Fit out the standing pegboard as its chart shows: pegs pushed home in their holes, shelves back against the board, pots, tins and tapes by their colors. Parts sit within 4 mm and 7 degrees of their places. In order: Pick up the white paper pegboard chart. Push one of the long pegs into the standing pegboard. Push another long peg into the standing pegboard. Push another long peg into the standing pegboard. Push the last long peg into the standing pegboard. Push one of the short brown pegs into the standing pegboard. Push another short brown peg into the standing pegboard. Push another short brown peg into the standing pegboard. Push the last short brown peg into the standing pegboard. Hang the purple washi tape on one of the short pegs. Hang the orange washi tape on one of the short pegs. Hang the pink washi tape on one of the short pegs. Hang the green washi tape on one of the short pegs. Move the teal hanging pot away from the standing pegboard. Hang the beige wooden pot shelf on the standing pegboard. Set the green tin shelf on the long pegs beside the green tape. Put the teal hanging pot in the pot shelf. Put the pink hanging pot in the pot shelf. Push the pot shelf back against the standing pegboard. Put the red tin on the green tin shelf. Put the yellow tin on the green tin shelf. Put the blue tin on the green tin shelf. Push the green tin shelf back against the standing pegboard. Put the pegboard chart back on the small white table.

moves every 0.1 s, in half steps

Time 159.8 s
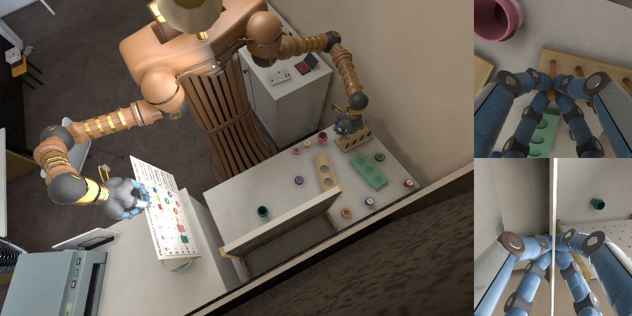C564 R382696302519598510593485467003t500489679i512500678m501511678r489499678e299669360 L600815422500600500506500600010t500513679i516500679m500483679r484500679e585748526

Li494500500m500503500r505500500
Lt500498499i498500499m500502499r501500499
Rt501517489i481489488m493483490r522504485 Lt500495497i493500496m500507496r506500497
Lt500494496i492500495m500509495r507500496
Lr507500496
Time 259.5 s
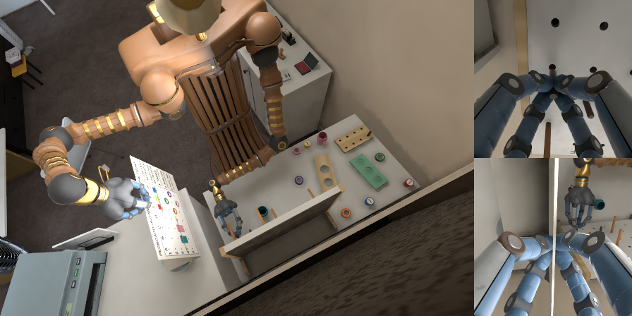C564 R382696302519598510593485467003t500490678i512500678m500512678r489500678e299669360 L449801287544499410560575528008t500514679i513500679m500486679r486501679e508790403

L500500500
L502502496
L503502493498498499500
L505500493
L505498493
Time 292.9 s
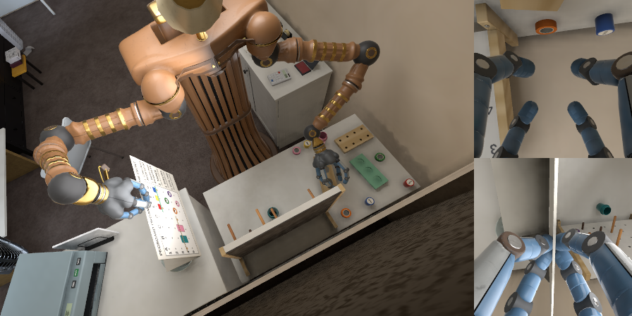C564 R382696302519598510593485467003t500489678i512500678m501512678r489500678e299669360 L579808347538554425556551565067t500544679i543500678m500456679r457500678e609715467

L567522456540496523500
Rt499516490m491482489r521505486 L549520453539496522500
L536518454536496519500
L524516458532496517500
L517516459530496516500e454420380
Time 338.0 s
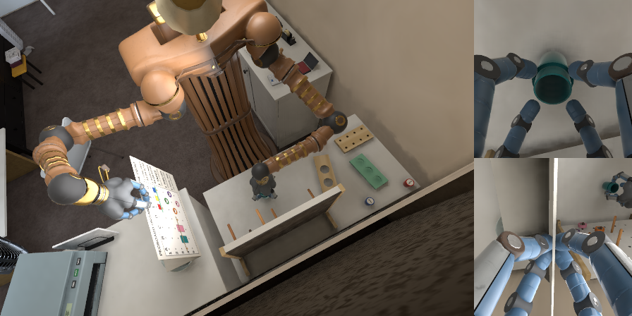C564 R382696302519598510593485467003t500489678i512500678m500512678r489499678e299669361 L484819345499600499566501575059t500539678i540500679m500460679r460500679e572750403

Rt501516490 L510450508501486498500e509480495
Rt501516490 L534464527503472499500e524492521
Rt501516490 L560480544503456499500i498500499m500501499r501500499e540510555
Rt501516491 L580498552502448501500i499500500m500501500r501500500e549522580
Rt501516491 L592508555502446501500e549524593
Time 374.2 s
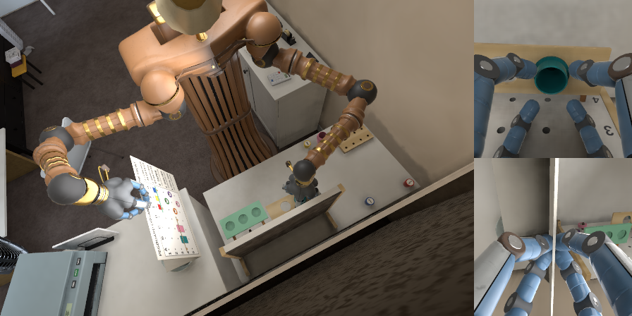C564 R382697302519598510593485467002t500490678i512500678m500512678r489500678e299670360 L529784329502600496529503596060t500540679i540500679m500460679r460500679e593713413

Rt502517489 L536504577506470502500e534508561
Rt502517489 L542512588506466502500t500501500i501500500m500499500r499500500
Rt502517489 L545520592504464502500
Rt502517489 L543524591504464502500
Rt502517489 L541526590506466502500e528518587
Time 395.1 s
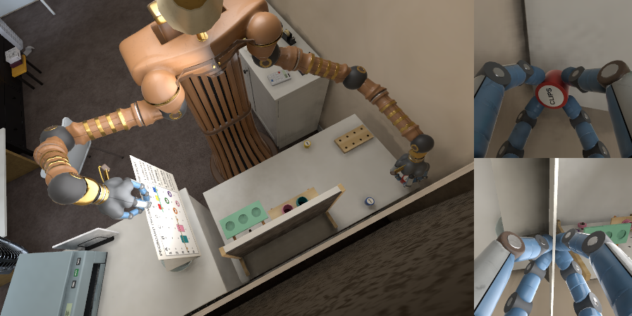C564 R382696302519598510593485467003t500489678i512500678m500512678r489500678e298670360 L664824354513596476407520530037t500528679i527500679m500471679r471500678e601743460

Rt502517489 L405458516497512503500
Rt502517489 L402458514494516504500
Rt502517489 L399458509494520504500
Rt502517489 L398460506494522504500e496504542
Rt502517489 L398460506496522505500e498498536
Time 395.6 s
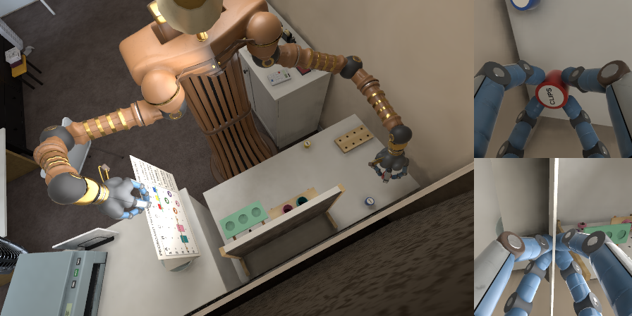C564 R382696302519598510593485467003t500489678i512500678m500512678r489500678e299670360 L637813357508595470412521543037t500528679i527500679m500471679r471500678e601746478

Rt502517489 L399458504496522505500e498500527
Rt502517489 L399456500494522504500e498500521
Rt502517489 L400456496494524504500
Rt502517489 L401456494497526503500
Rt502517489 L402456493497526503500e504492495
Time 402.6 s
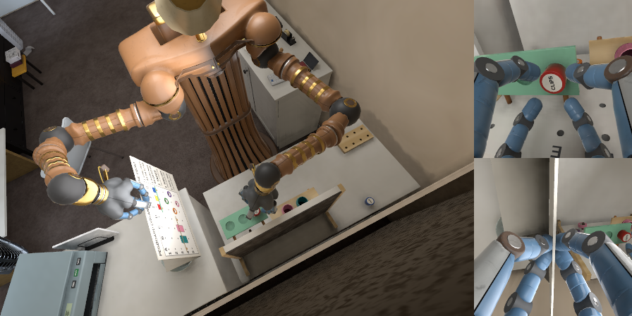C564 R382696302519598510593485467003t500489678i512500678m500512678r489500678e299669360 L480747310478597490547519586050t500535679i535500679m500465679r465500679e570703386

Rt501517489 L552528579506500500500t500501500e553526550
Rt501517489 L556540585506500500500i501500500e555528557
Rt501517489 L554548585506500500500e556532564
Rt501517489 L553550582507500499500e550538563
Rt501517489 L554554580e547538566
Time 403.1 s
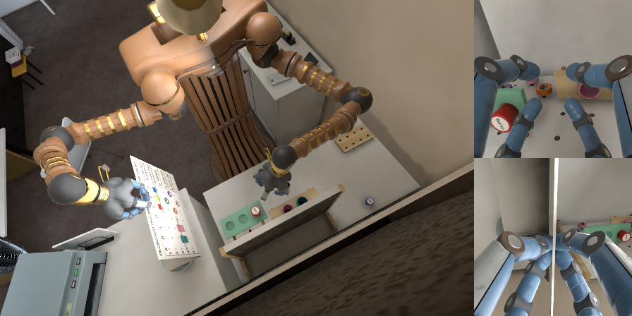C564 R382696302519598510593485467003t500489678i512500678m500512678r489500678e299670360 L495758331478597494546516587052t500536679i536500679m500464679r464500679e586711403

Rt501517489 L553556577505500498500t500501500m500499500r499500500
Rt501517489 L555558578505500498500
Rt501517489 L553556577505500498500
Rt501517489 L553558577505500498500e532532576
Rt501517489 L553558577503500497500i501500500m500499500
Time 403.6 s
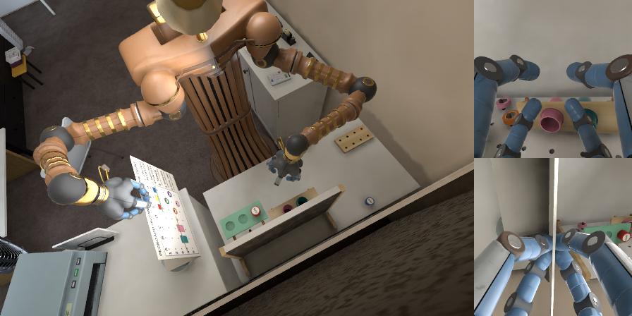C564 R382696302519598510593485467003t500489678i512500678m500512678r489500678e299670360 L509774352480598497546512588053t500537679i536500679m500464679r464500679e598722425

Rt501517489 L551558577504500495500
Rt501517489 L551558577
Rt501517489 L551558577504498495500e519524585
Rt501517489 L551558577504498495500t500501500r499500500e517518587
Rt501517489 L549558576502500494500e512518589
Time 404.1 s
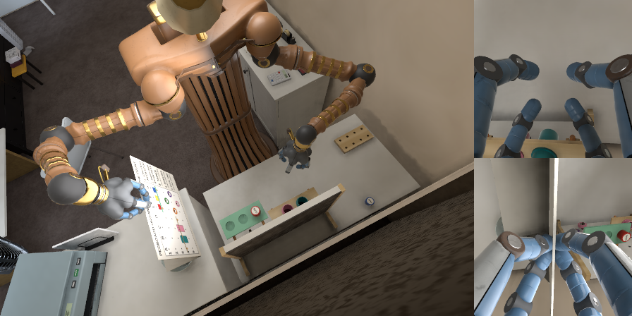C564 R382696302519598510593485467003t500489678i512500678m500512678r489500678e299670360 L523790372483599499546508589054t500537679i537500679m500463679r463500679e604730450

Rt501517489 L548558578502500494500e508516592
Rt501517489 L549556580502498494500
Rt501517489 L549556580503498493500
Rt501517489 L548556580501500492500
Rt501517489 L547554582501500492500t500501500i501500500m500499500r499500500
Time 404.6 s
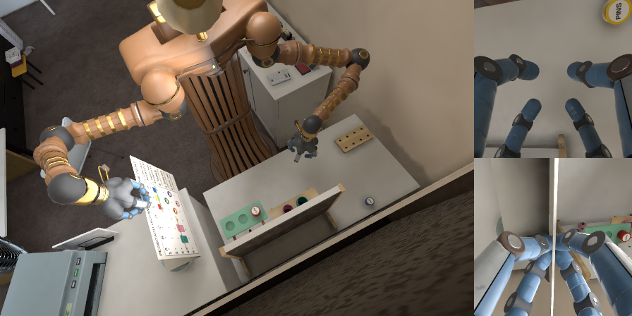C564 R382696302519598510593485467003t500489678i512500678m500512678r489500678e299670360 L537807394489599500546505589055t500538679i537500679m500463679r463500679e605734478

Rt501517489 L546552583501498492500
Rt501517489 L543552584501498492500
Rt501517489 L543552584499500491500e480486591
Rt501517489 L538550578499500491500
Rt501517489 L527542561499498491500
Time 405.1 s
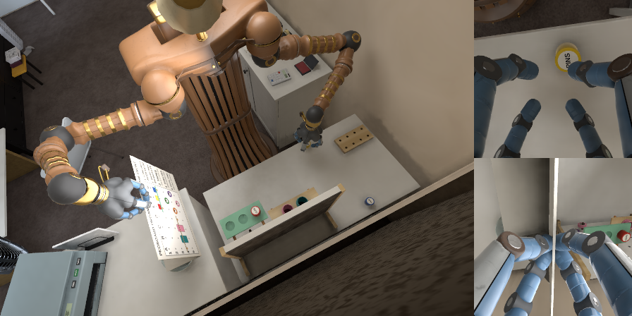C564 R382696302519598510593485467003t500489678i512500678m500512678r489500678e299670360 L549821416496600500545502589057t500538679i538500679m500462679r462500679e600732506

Rt501517489 L517530537501498492500
Rt501517489 L508514516
Rt501517489
Rt501517489
Rt501517489
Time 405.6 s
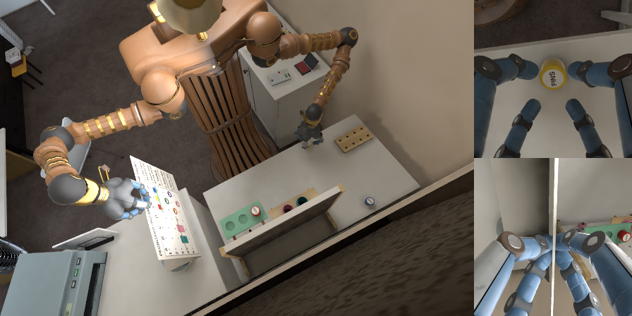C564 R382696302519598510593485467003t500489678i512500678m500512678r489500678e299670360 L551826420500600500544500590057t500538679i538500679m500462679r462500679e599732510

Rt501517489 L498508504
Rt501517489 L501528503
Rt501517489 L501542503
Rt501517489 L499544502
Rt501517489 L499534502t500496500i495500500m500505500r506500500
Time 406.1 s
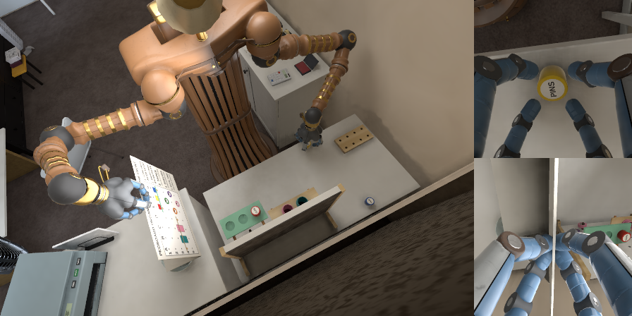C564 R382696302519598510593485467003t500489678i512500678m500512678r489500678e299670360 L551834420500600500544500590057t500538679i538500679m500462679r462500679e597737510

Rt501517489 L502516501t500495500m500506500
Rt501517489 L501504503i495500500m500506500r506500499
Rt501517489 Lt500495500i495500499m500506499r507500499
Rt501517489 Lt500495500i495500500m500506500
Rt501517489 Lt500495500i495500500m500506500r505500500
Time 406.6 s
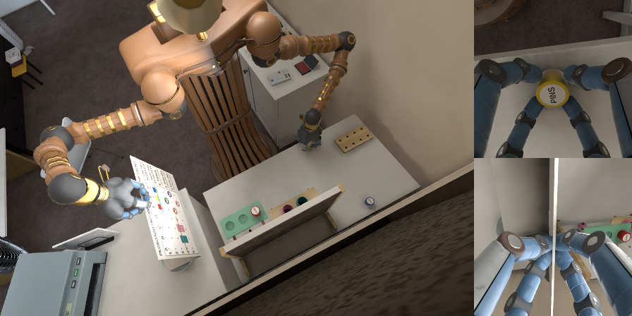C564 R382696302519598510593485467003t500489678i512500678m500512678r489500678e299670360 L551836420500600500544500590041t500531679i531500679m500470679r471500679e597738510

Rt501517489 Lt500495500i496500500m500505500r505500500
Rt501517489 Lt500499500i498500499m500502499r501500499
Rt501517489 Lt500497498i494500497m500507496r506500497
Rt501517489 L499500502t500494496i490500495m500510494r509500495
Rt501517489 Lt500494497m500510496
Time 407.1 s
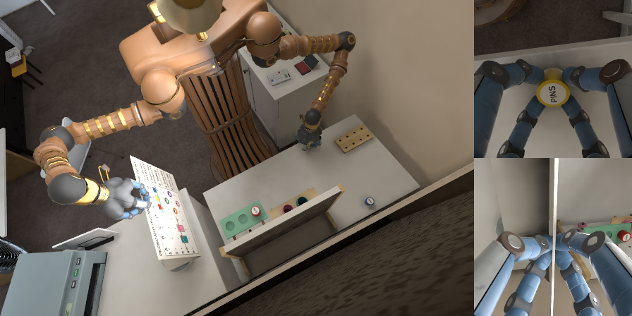C564 R382696302519598510593485467003t500489678i512500678m500512678r489500678e299670360 L551836420500600500544500590036t500529678i529501678m500473678r473501678e597738510

Rt501517489 Li492499496m500508496
Rt501517489
Rt501517489
Rt501517489
Rt501517489i481489487
Rt501517489
Rt501517489r519507488
Rt501517489 L499492502
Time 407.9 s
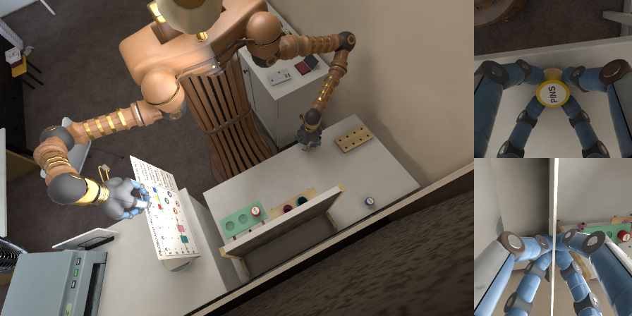C564 R382696302519598510593485467003t500489678i512500678m500512678r489500678e299670360 L551836420500600500544500590036t500529678i529500678m500473678r473500678e597738510

Rt501517489 L499476502
Rt501517489 L499464497498504499500
Rt501517489 L494460489498512499500
Rt501517489 L483456472500522500500
Rt501517489 L472450448501532498500
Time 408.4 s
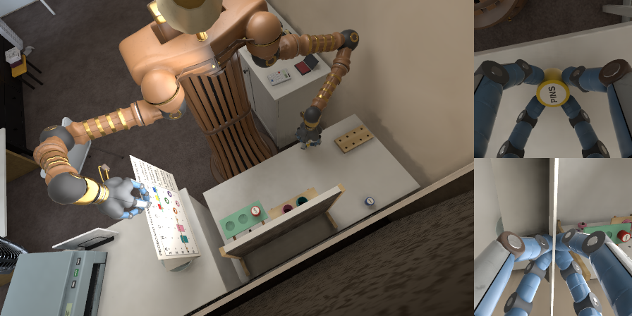C564 R382696302519598510593485467003t500489678i512500678m500512678r489500678e299670360 L549826417500600499552500585036t500529678i529500678m500473678r473500678e600733505

Rt501517489 L461446430501536498500
Rt501517489 L455444426501534498500
Rt501517489 L452444427498532499500
Rt501517489 L451444429498532499500
Rt501517489 L452442431498532499500
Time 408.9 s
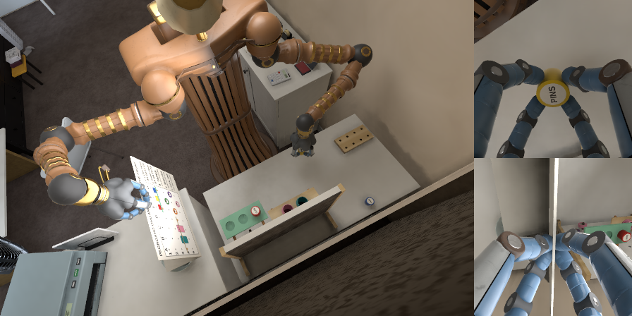C564 R382696302519598510593485467003t500489678i512500678m500512678r489500678e299670360 L537811397502600499577499564036t500529678i529500678m500473678r473500678e607728473

Rt501517489 L452442431500530500500
Rt501517489 L452442431500530500500
Rt501517489 L452442431498530499500
Rt501517489 L452440433498530499500i492501497m501508497e483462394
Rt501517489 L451440435498528499500e478460399
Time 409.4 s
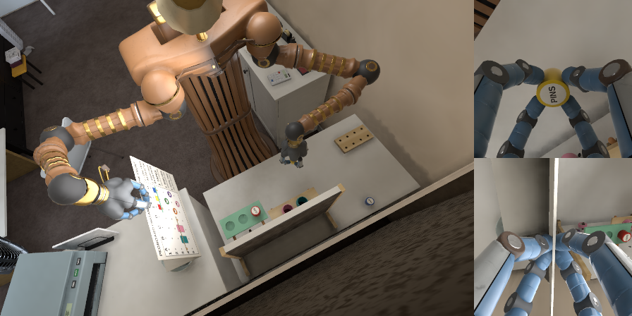C564 R382696302519598510593485467003t500489678i512500678m500512678r489500678e299670360 L524795377503600499592498539036t500529678i529500678m500473678r473500678e605720442

Rt501517489 L448440436500528500500e474464403
Rt501517489 L450440437499528502500e468466409
Rt501517489 L450438437499530502500e465464415
Rt501517489 L450438437498530499500e464462419
Rt501517489 L448438438498528499500e459466421
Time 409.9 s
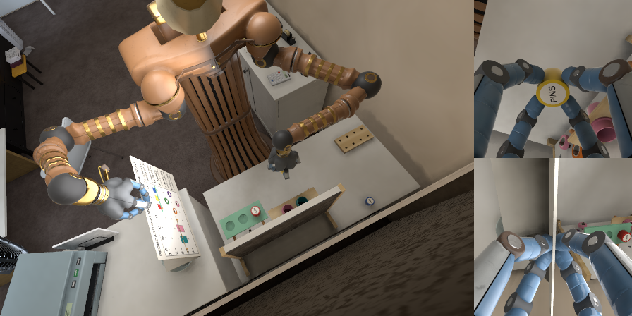C564 R382696302519598510593485467003t500489678i512500678m500512678r489500678e299670360 L511780361502600498599498515036t500529678i529501678m500473679r473500678e596709417

Rt501517489 L448438438498528499500e454466423
Rt501517489 L448440438500528500500e452462427
Rt501517489 L448440438499528502500
Rt501517489 L448440438497528501500t500494497i492499497m499508497
Rt501517489 L448440438498526499500
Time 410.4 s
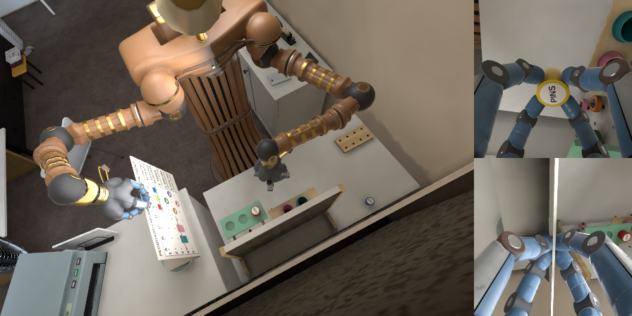C564 R382696302519598510593485467003t500489678i512500678m500512678r489500678e299670360 L495762341502600497599498485036t500529678i529501678m500473679r473500678e582699397

Rt501517489 L446442437498526499500e439466438
Rt501517489 L445444434497526501500e435466441
Rt501517489 L445446434497524501500e434470445
Rt501517489 L445448433500524500500e427476445
Rt501517489 L444454430498520499500e424476448
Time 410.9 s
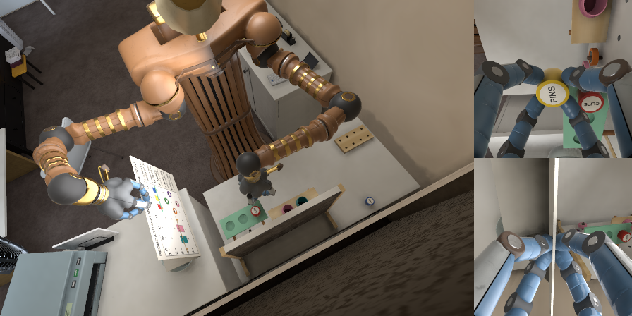C564 R382696302519598510593485467003t500489678i512500678m500512678r489500678e299669360 L479747322502600498592498462036t500529678i529500679m500472679r473500678e564691381

Rt501517489 L443464427497512501500e423480451
Rt501517489m489480487 L444478426497506501500e421486455
Rt501517489 L448502427
Rt501517489 L457524435
Rt501517489 L474544457
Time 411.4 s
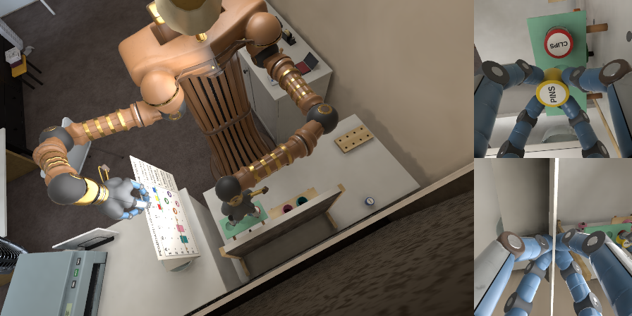C564 R382696302519598510593485467003t500489678i512500678m500512678r489500678e299669360 L464744301501600498590498456036t500529678i529500679m500472679r473500678e543689369

Rt501517489 L489550478
Rt501517489 L499540493
Rt501517489 L502522501
Rt501517489
Rt501517489
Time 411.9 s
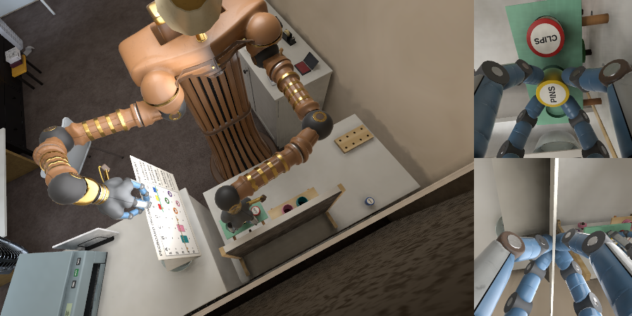C564 R382696302519598510593485467003t500489678i512500678m500512678r489500678e299669360 L463753297501600497590498456036t500529678i529500679m500472679r473500678e541694368

Rt501517489
Rt501517489
Rt501517489 L501500503r508501497
Rt501517489 L501504503
Rt501517489 L499508502501500498500e487500495
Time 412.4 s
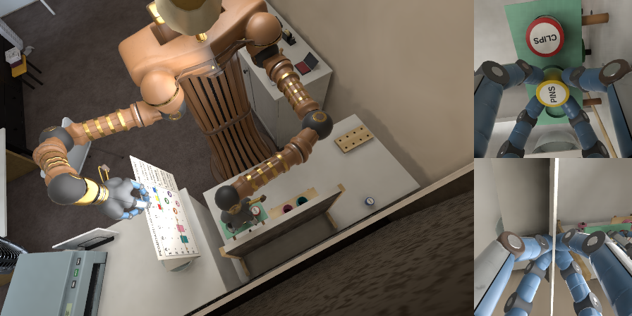C564 R382696302519598510593485467003t500489678i512500678m500512678r489500678e299669360 L463754297501600497590498456036t500529678i529500679m500472679r473500678e541694368

Rt501517490 L499510502e487498495
Rt501517490 L499508502
Rt501517489 L501508503
Rt501517489 L503506503
Rt501517489
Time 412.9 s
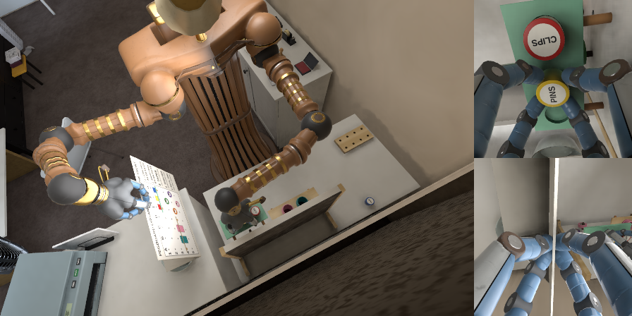C564 R382696302519598510593485467003t500490678i512500678m500512678r489500678e299669360 L462757297502600497590497456036t500529678i529500679m500472679r473500678e540695367

hold
L500500504
hold
Lt500497499i496500498m499504498r504501498
Lt500499500i500500501m500499500r500499500
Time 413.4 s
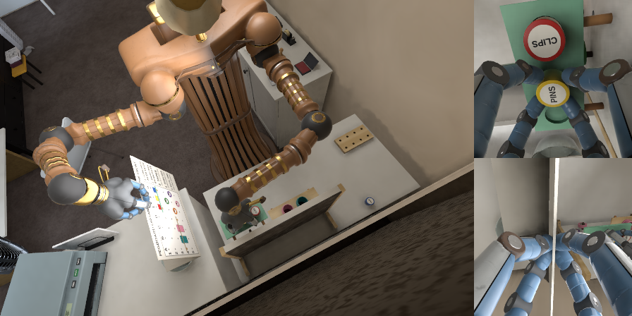C564 R382696302519598510593485467003t500490678i512500678m500512678r489500678e299669360 L462757297502600497590497456037t500529678i529500678m500473679r472500678e540695368

Lt500501500i501500500r499500500
Lt500502500i502500500m500498500r498500500
Lt500503500i502500500m500498500r498500500
Lt500503500i503500500m500497500r497500500
Li503500500m500495500r496500500
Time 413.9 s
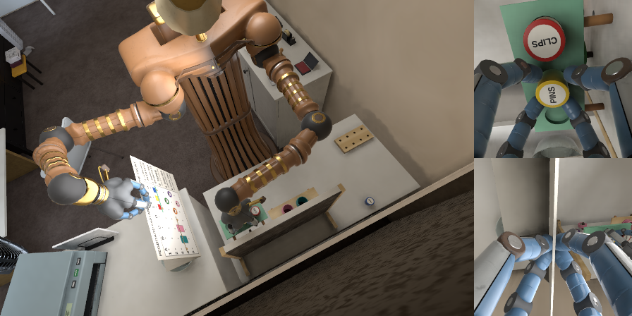C564 R382696302519598510593485467003t500490678i512500678m500512678r489500678e299669360 L462757297502600497590497456043t500532679i532500679m499469679r470500679e540695368

Lt500502500i503500500r496500500
hold
hold
L501486503t500501500
L500468504
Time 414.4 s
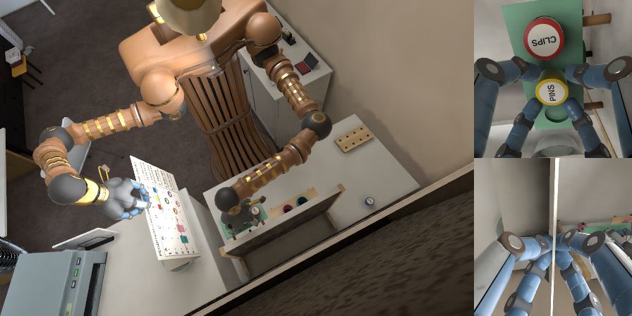C564 R382696302519598510593485467003t500490678i512500678m500512678r489500678e299669360 L462755297502600497590497456049t500534679i535500679m499465679r466500679e540694368

L501452507500498500500
L503446510499494502500
L517450522497484501500t500501500i501500500r499500500e516476509
L538464544497474503500e547476523
L558484560497468503500
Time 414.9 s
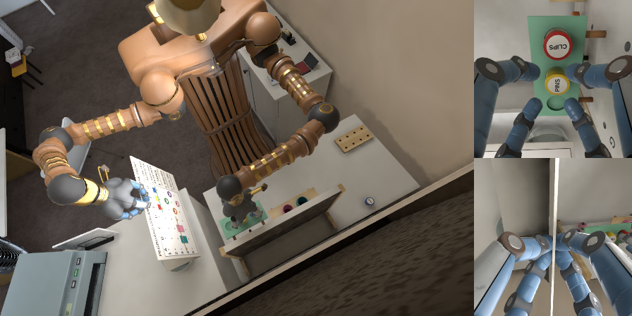C564 R382697302519598510593485467003t500490678i512500678m500512678r489500678e299669360 L468744303501600495595497470050t500535679i535500679m499465679r465500679e546688371

L574500569497468503500
L579512571497468503500m501499500r499500500
L581522567498470504500e583518555
L580530563498472504500m500499500e576518557
L581532561499472502500e576520563
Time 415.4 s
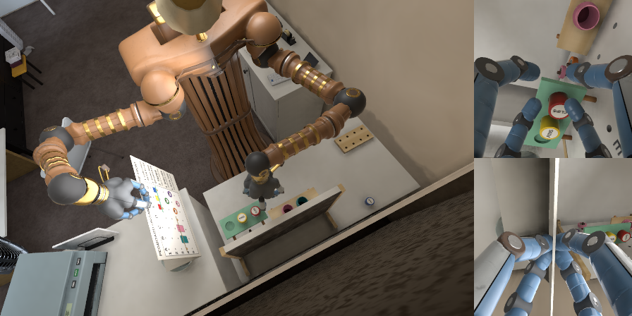C564 R382696302519598510593485467003t500490678i512500678m500512678r489500678e299669360 L489749320500600491600500499051t500536679i535500679m500464679r464500679e571691386

L584534560499474502500t500501500i501500500m500499500e571524565
L583536555499474502500e567528568
L586538550499474502500e562528570
L586542548499476502500e557528573
L588542544499476502500
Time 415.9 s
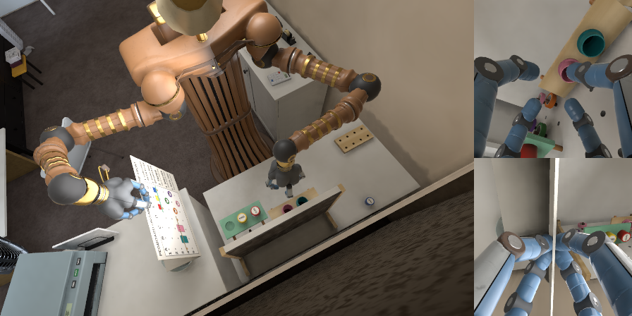C564 R382696302519598510593485467003t500490678i512500678m500512678r489500678e299670360 L513760334501599489597502523053t500536679i536500679m500464679r464500679e590698407

L587542542499476502500
L586544537499476502500i501500500m500499500r499500500
L588546533499476502500e535526573
L589546530500476500500
L591546526500476500500
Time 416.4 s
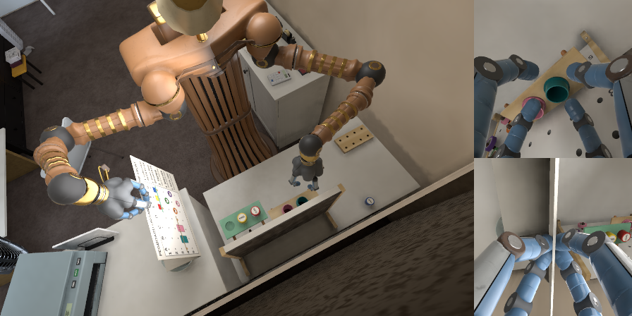C564 R382696302519598510593485467003t500490678i512500678m500512678r489500678e299670360 L537772342501599488589504545054t500536679i537500679m500463679r463500679e602707429

L591548522499476502500
L591550520497476501500e517532565
L591548515498478499500t500501500r499500500e514524557
L591548511498478499500e510524549
L590550506499478502500e506532543
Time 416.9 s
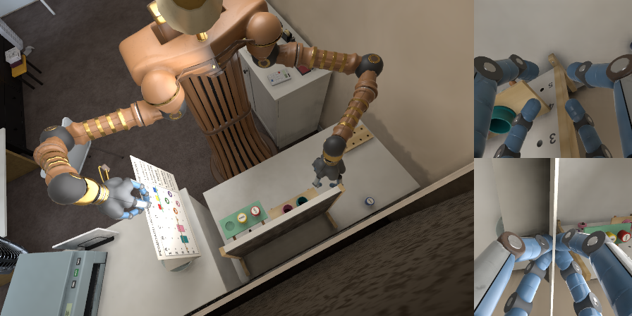C564 R382697302519598510593485467003t500490678i512500678m500512678r489500678e299670360 L562786346502599488577506563055t500537679i537500679m500463679r463500679e607715446

L590550502499478502500e503530536
L591550498498478499500e500526526
L590550496498478499500e498524514
L590548491500478500500t500501500i501500500m500499500r499500500
L590548485498478499500
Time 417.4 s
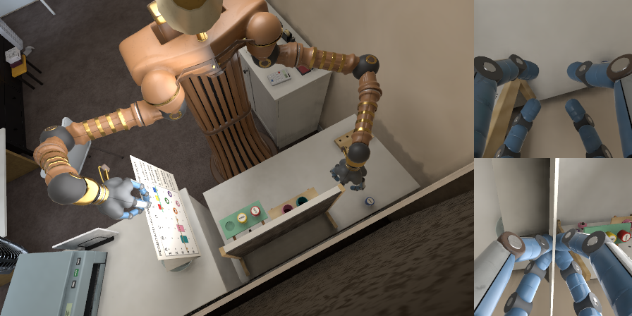C564 R382696302519598510593485467003t500490678i512500678m500512678r489500678e299670360 L587800343503599489562507578056t500538679i538500679m500462679r462500679e607723453

L588548480498478499500
L585548476500478500500
L585550472500480500500i501500500m500499500e489520470
L584550469498480499500e487520458
L579550465498478499500e483520450
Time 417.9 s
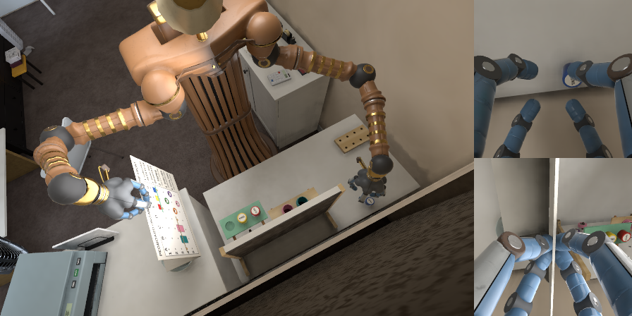C564 R382696302519598510593485467003t500490678i512500678m500512678r489500678e299670360 L611815336504599490545507589057t500538679i539500679m500461679r462500679e604729448

L571554462498478499500e478524442
L555550466498480499500e478524443
L532540479498484499500
L513524490499490497500
hold
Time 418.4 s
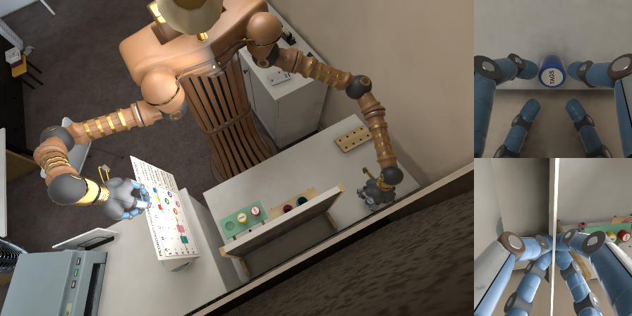C564 R382696302519598510593485467003t500490678i512500678m500512678r489500678e298670360 L621826329504600491532507594057t500538679i539500679m500461679r461500679e599735437

hold
L499498502
hold
hold
hold
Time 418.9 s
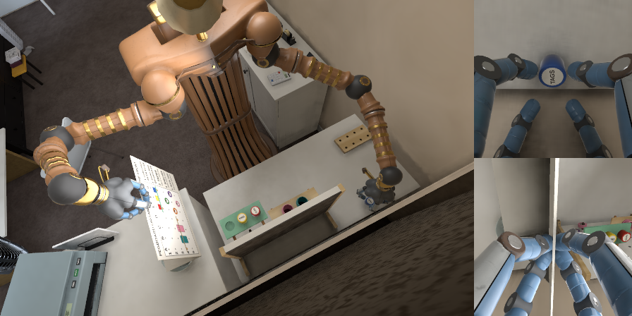C564 R382696302519598510593485467003t500490678i512500678m500512678r489500678e298670360 L621826329505599491532507594057t500538679i539500679m500461679r461500679e599735437

L498498499
hold
hold
hold
L500520504
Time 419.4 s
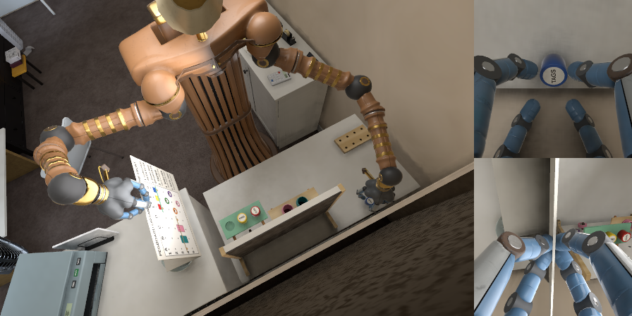C564 R382696302519598510593485467003t500490678i512500678m500512678r489500678e298670360 L621826329505599491532507594057t500538679i539500679m500461679r461500679e599735436

L500540504
L500546504
L501538503t500498500i496500500m500504500r503500500
L501522503t500496500i494500500m500506500r505500500
Lt500496500r505500500
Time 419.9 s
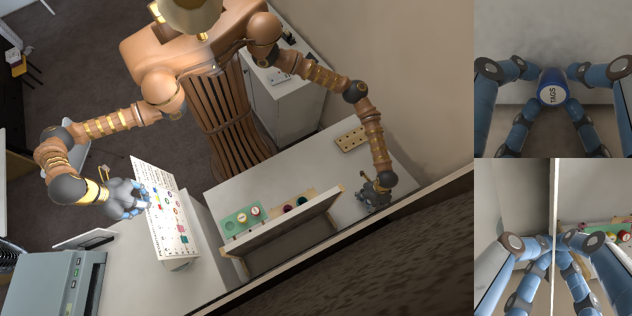C564 R382696302519598510593485467003t500490678i512500678m500512678r489500678e298670360 L621836329505599491532507594051t500535679i535500679m500465679r465500679e597740435

Lt500496500i494500499m500506499r505500500
L500498504t500496500i494500499m500506499r505500500
Lt500496500i494500500m500506500r505500500
Lt500496500i495500500m500505500r505500500
Rt501517489i482489488m490480487r520507487 Lt500496500i495500500m500505500r505500500
Lt500501500i499500499m500501499r502500499
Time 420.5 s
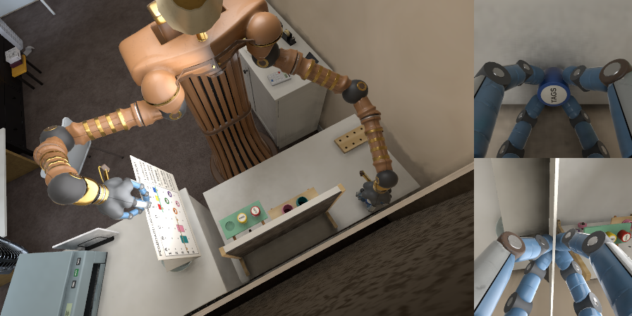C564 R382696302519598510593485467002t500490678i512500678m500512678r489500678e298670360 L621836329505599491532507594038t500530679i528500680m500472680r471500680e597740435

L499500502t500497498i494500497m500506497r506500497
Lt500494497i490500495m500510495r510500495
hold
hold
hold
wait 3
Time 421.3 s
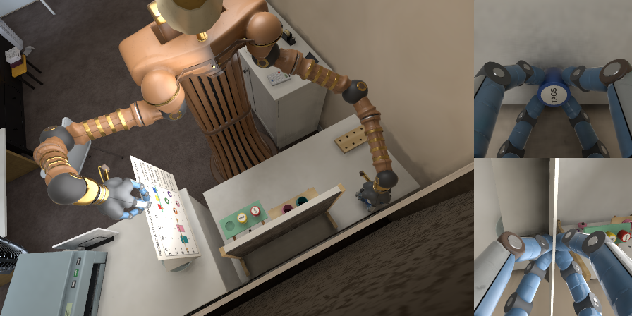C564 R382696302519598510593485467002t500490678i512500678m500512678r489500678e298670360 L621836329505599491532507594036t500529678i527500679m500473679r471500679e597740435

hold
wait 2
L501496503
L501480503e504486495
L498462504e509478499
L493446508497504501500e513478510
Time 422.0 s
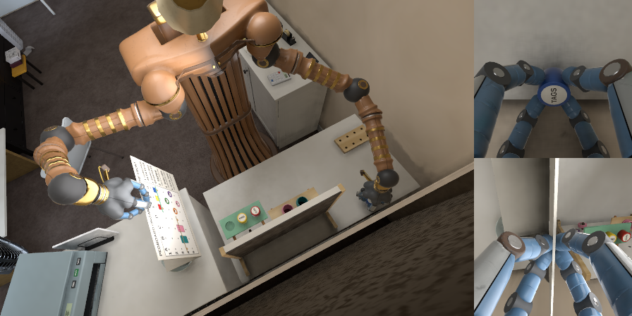C564 R382696302519598510593485467002t500490678i512500678m500512678r489500678e298670360 L621832329505599491532507594036t500529678i527500679m500473679r471500679e598738436

L483436515497508501500e517474522
L463430526498516499500e520472541
L443428535496522498500e523470550
L429432538496524500500
L423438536496524500500
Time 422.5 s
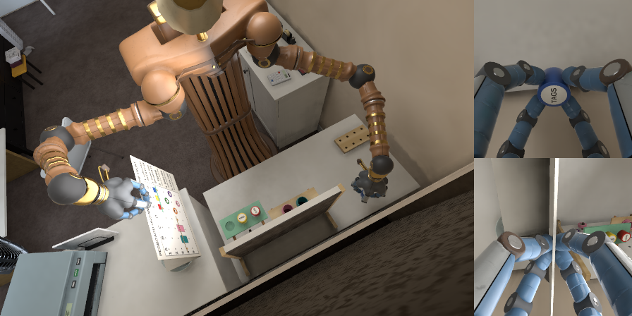C564 R382696302519598510593485467002t500490678i512500678m500512678r489500678e298670360 L609814336505599486547510588036t500529678i527500679m500473679r472500679e604730449

L417442533497522501500
L414444530498522499500
L413446528498522499500e508474516
L412446525497522501500e506476507
L410446520499524502500e504480500
